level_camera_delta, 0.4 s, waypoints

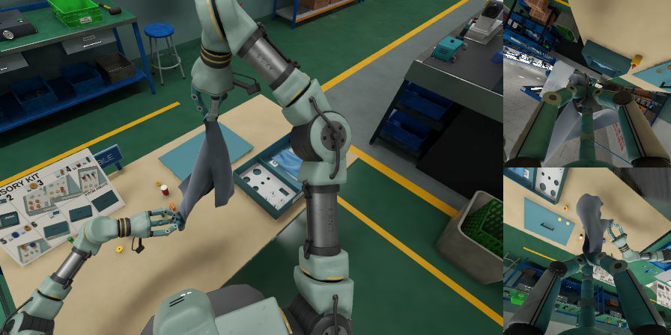R -82 401 507, -17 98 13, -71 -3 -70, 0, tips 0 -5 148, 9 5 149, -6 4 149. L -223 828 437, 85 37 38, -50 80 33, 2, tips 0 9 146, 8 -6 146, -7 -4 146. Base. Camera 1062, 4 77 64, 100 -5 0

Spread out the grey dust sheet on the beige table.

R500500500500500500509t500515491i481489487m519489487 L500500500500500500527t500518500i514493500m485491500 B500500500
